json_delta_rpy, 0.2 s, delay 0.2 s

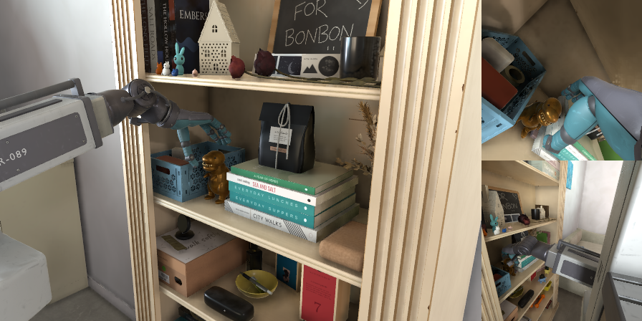R 109 659 1111, 31 31 -90, 12 93 36, 86, tips 15 -3 122, 21 98 121, 4 99 123, -12 99 119, -28 97 101. Camera 695 -79 1352, -53 80 -27, 83 55 0

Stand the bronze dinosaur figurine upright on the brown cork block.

{"arm": {"position": {"x": 1.2, "y": 5.3, "z": -13.8}, "rotation": {"roll": 1.1, "pitch": -0.3, "yaw": 0.0}}}
